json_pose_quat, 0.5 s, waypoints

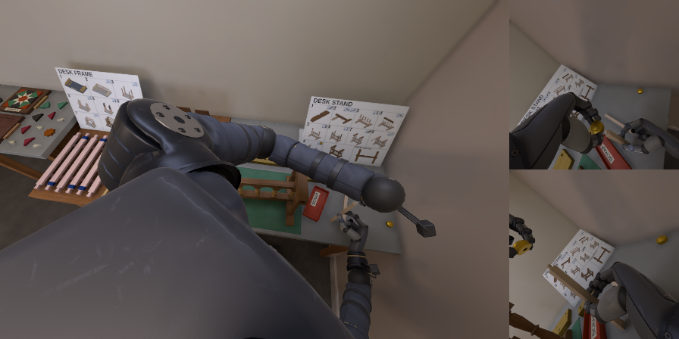R 482 5 92, 10 99 0, 99 -10 0, 10, tips 16 28 124, 23 54 125, 7 52 125, -10 43 56, -22 42 51. L 485 5 258, 2 0 -100, -100 -9 -2, 19, tips 13 -27 125, 24 -61 126, 6 -61 126, -10 -43 55, -22 -42 50. Base. Head 54 61. Camera 88 53 802, 28 39 -88, 81 -59 0
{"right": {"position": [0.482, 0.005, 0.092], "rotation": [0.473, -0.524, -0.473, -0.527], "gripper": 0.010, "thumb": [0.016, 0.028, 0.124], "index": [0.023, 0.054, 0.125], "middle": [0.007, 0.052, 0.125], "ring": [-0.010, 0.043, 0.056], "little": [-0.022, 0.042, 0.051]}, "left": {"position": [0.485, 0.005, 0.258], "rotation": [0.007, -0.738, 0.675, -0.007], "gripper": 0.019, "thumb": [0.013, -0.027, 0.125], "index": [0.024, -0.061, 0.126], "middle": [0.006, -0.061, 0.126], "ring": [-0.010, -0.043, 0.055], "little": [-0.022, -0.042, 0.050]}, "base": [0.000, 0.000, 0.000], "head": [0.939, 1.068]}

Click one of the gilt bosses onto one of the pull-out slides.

{"right": {"position": [0.481, 0.004, 0.090], "rotation": [0.472, -0.525, -0.474, -0.525], "gripper": 0.000, "thumb": [0.013, 0.036, 0.122], "index": [0.023, 0.051, 0.124], "middle": [0.006, 0.047, 0.123], "ring": [-0.010, 0.043, 0.055]}, "left": {"position": [0.488, 0.011, 0.222], "gripper": 0.004, "thumb": [0.017, -0.043, 0.121], "index": [0.022, -0.052, 0.123], "middle": [0.006, -0.055, 0.123], "ring": [-0.010, -0.044, 0.055]}}
